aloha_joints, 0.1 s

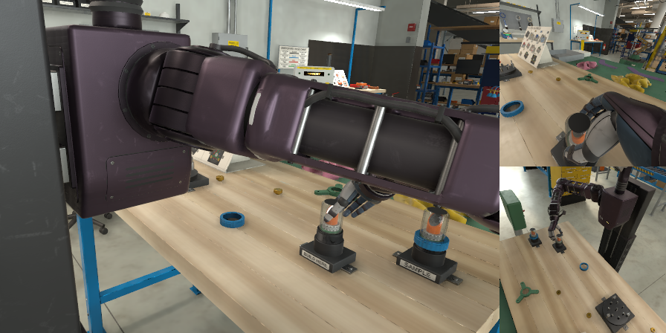R joints 71 75 -89 126 83 -31 39, 402 -131 106, -21 53 -82, 94 35 -1, 53, tips 13 6 104, 17 72 105, 3 72 105, -11 70 103, -23 71 92. Torso joints 687. Base. Camera -154 -488 380, 65 70 -29, 74 -67 4
[1.244, 1.302, -1.559, 2.198, 1.453, -0.536, 0.689, 0.66, 0.013, 0.006, 0.104, 0.017, 0.072, 0.105, 0.003, 0.072, 0.105, -0.011, 0.070, 0.103, -0.023, 0.071, 0.092, 0.687, 0.000, 0.000, 0.000]

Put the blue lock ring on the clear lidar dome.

[1.250, 1.304, -1.555, 2.197, 1.464, -0.542, 0.682, 0.71, 0.013, 0.001, 0.104, 0.017, 0.077, 0.105, 0.003, 0.077, 0.105, -0.010, 0.078, 0.102, -0.023, 0.077, 0.090, 0.687, 0.000, 0.000, 0.000]
